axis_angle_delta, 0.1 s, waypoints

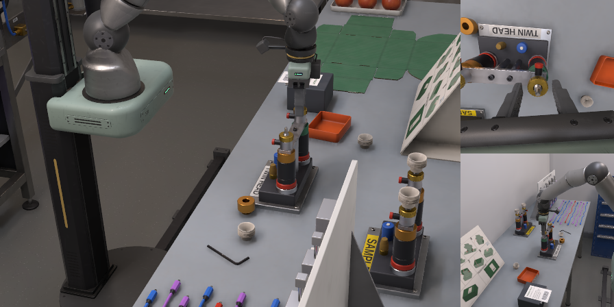R 565 -79 192, 0 0 -100, -15 99 0, 45. Base. Camera 940 -1644 999, -29 82 -50, 95 31 -4

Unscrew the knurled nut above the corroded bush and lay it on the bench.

position: 0.0 0.0 -0.4
base: 0.0 0.0 0.0
